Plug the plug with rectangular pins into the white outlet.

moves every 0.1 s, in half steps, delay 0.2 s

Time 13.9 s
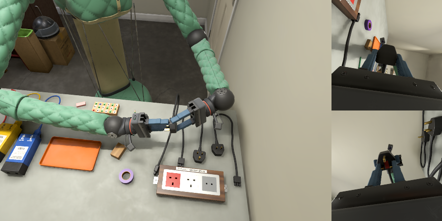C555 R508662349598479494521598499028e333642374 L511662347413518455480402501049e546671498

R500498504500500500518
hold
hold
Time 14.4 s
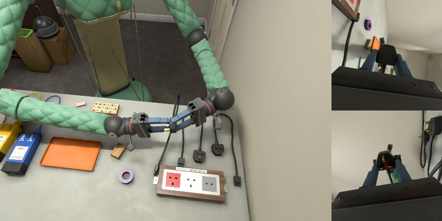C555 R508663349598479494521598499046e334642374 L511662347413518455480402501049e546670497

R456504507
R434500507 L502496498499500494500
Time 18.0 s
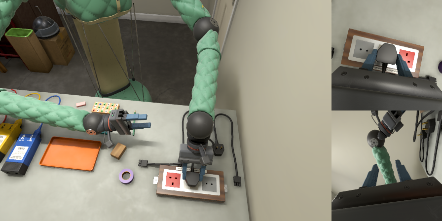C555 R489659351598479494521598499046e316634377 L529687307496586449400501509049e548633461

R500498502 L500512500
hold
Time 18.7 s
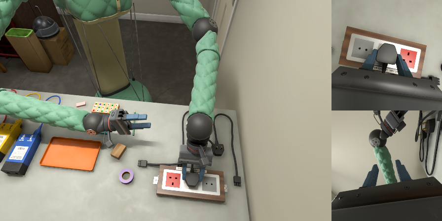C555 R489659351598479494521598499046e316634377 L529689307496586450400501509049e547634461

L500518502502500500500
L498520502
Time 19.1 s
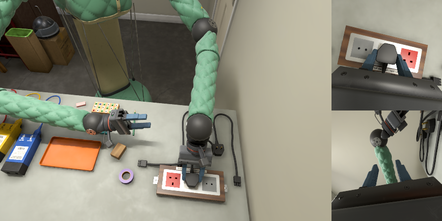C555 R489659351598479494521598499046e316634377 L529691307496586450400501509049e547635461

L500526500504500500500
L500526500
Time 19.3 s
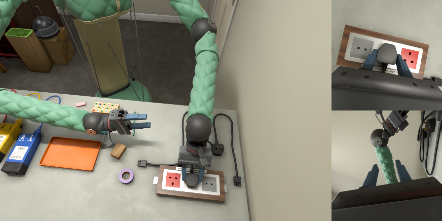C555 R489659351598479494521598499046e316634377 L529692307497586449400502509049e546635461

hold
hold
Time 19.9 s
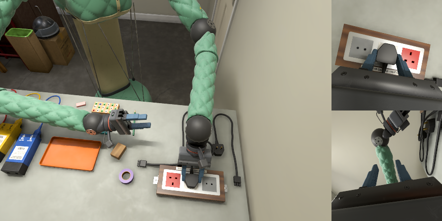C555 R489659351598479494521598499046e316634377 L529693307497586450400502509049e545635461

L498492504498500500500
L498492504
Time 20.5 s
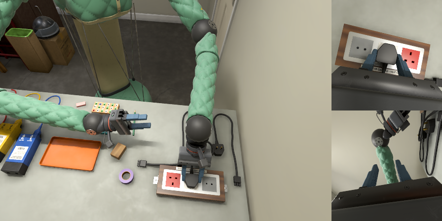C555 R489659351598479494521598499046e316634377 L529693307496586449400501509049e547636462

L498496504500500500521
hold
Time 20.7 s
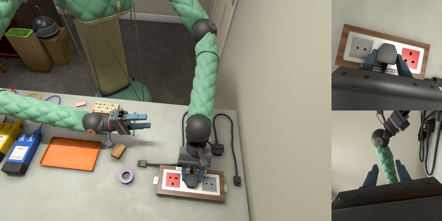C555 R489659350598479494521598499046e315634377 L529693307496586449400501509049e547636462

hold
hold
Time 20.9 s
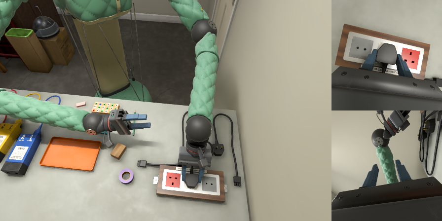C555 R489659351598479494521598499046e315634377 L529693307496586449400501509049e546636462

L502494502
L502474502e492484485
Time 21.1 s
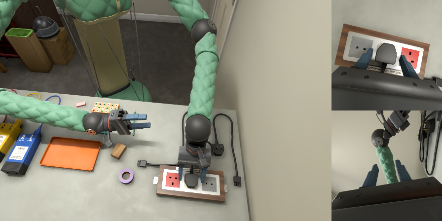C555 R488659351598479494521598499046e315634377 L529693307496586449400501509070e546636462

L500448504e501476486
L500428504e503472486
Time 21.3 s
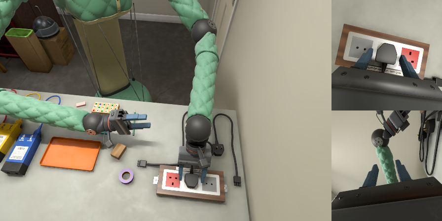C555 R488659350598479494521598499046e316634377 L529692307496586450400501509070e546636462

L500422504e500470484
R500496504 L500426504e498472482
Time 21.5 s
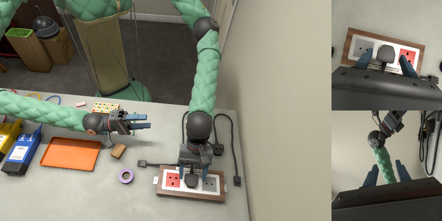C555 R489659350598479494521598499046e316634377 L529686307497586449400502509070e548633462

L500438502e494476483
L500452502e492480483
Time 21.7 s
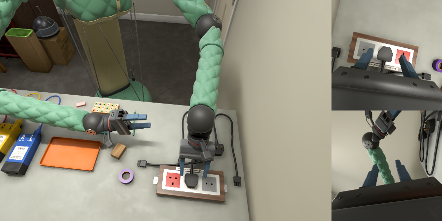C555 R488659351598479494521598499046e315634377 L529677308497586449400502509070e551630462

L500462502
L500476502
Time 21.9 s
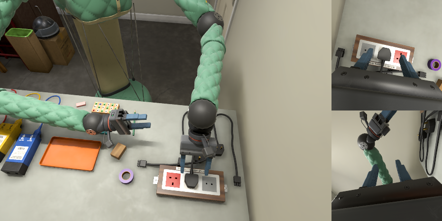C555 R489659351598479494521598499046e316634377 L529671307497586449400501509070e552627461

hold
hold
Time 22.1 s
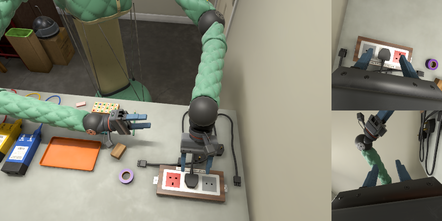C555 R489659350598479494521598499046e316634377 L529668307497586450400502509070e553625461

hold
hold
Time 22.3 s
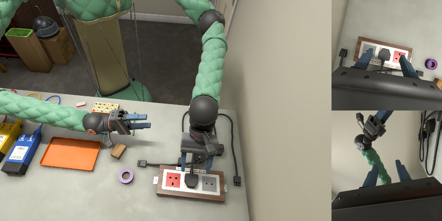C555 R489659351598479494521598499046e316634377 L529668307497586450400501509070e553625461

hold
hold
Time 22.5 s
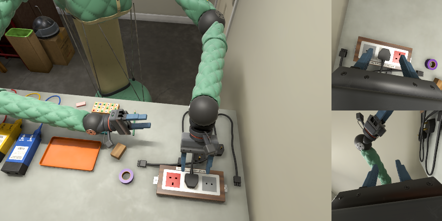C555 R489659351598479494521598499046e316634377 L529668307497586450400501509070e553625461

hold
hold
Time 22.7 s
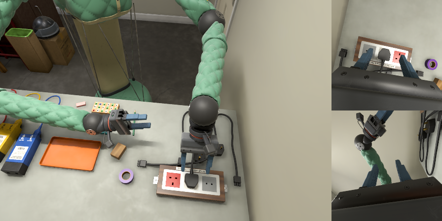C555 R489659351598479494521598499046e316634377 L529668307497586450400501509070e553625461

hold
hold
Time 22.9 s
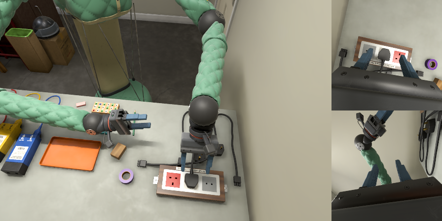C555 R489659351598479494521598499046e316634377 L529668307497586450400501509070e553625461

done
